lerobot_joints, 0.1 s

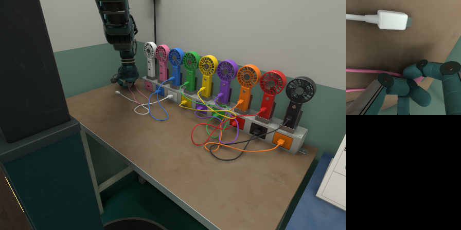R joints -51 44 34 -3 -89 -15, 420 440 -2, 19 44 -88, 36 80 47, 15, tips 0 30 107, 8 5 132, -8 5 132. Torso joints 711. Base. Camera -181 -419 439, 64 58 -50, 68 -73 1
{"j1.pos": -51.0, "j2.pos": 43.8, "j3.pos": 34.2, "j4.pos": -2.8, "j5.pos": -89.3, "j6.pos": -14.8, "grip.pos": 10, "thumb_x.pos": 0.0, "thumb_y.pos": 29.7, "thumb_z.pos": 107.0, "index_x.pos": 7.9, "index_y.pos": 4.6, "index_z.pos": 132.3, "middle_x.pos": -7.9, "middle_y.pos": 4.6, "middle_z.pos": 132.1, "t1.pos": 711.1, "forward.pos": 0.0, "left.pos": 0.0, "turn_left.pos": 0.0}

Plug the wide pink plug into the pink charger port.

{"j1.pos": -51.0, "j2.pos": 43.3, "j3.pos": 36.2, "j4.pos": -2.8, "j5.pos": -90.8, "j6.pos": -14.9, "grip.pos": 0, "thumb_x.pos": 0.0, "thumb_y.pos": 29.9, "thumb_z.pos": 106.9, "index_x.pos": -4.8, "index_y.pos": -2.3, "index_z.pos": 120.9, "middle_x.pos": 4.0, "middle_y.pos": -2.4, "middle_z.pos": 120.1, "t1.pos": 711.1, "forward.pos": 0.1, "left.pos": 0.0, "turn_left.pos": 0.0}
